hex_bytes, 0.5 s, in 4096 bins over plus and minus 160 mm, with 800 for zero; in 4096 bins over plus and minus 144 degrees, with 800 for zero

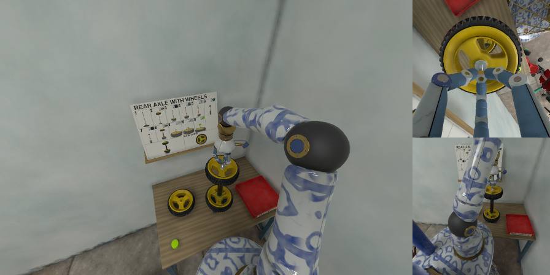R 83 539 484, 0 100 0, -63 0 -78, 12, tips 0 -14 146, 12 7 146, -12 7 146. Base. Camera 1573, 0 63 78, 100 0 0

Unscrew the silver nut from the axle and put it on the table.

8048047B0800800800FFF800800800800800800800800800800800800
